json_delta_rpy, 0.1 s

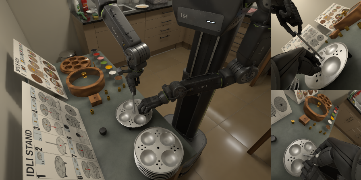R 413 -83 168, 12 35 -93, -30 -88 -37, 0, tips 13 30 105, 14 49 106, 5 37 62, -9 34 56, -18 33 50. L 390 -46 44, 38 -21 -90, -79 44 -43, 0, tips 13 -34 104, 20 -46 105, 5 -47 106, -8 -34 56, -18 -33 50. Base. Camera 746 297 632, -50 -55 -67, -72 69 -2

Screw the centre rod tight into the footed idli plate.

{"right": {"position": {"x": 0.6, "y": -0.1, "z": -0.1}, "rotation": {"roll": 0.0, "pitch": 0.0, "yaw": -1.5}, "thumb": {"thumb_x": -0.1, "thumb_y": 5.2, "thumb_z": -1.8}, "index": {"index_x": 0.1, "index_y": -4.4, "index_z": -1.8}, "middle": {"middle_x": 0.1, "middle_y": 0.0, "middle_z": -1.1}, "ring": {"ring_x": 0.0, "ring_y": 0.1, "ring_z": -1.0}, "little": {"little_x": -0.2, "little_y": -0.1, "little_z": -1.0}}, "left": {"grip": 0.24}}
